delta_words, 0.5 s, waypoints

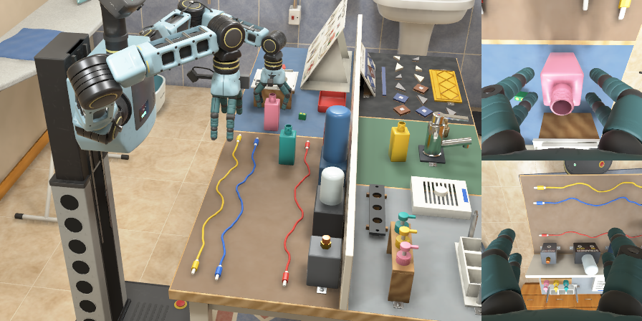R -33 748 1384, 0 100 0, 16 0 99, 112, tips 19 -66 131, 19 66 131, -19 66 131, -19 -66 131. L 108 1037 2052, 0 100 -1, -99 0 17, 68, tips 19 42 131, 19 -42 131, -19 -42 131, -19 42 131. Base. Camera 1136, 0 53 85, 100 0 0

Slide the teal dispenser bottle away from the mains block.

R right 0 tipaway 0 L right 3 up 71 near 56 ccw 2 open 1t500500500i500499500m500500500r500501500 B500500500
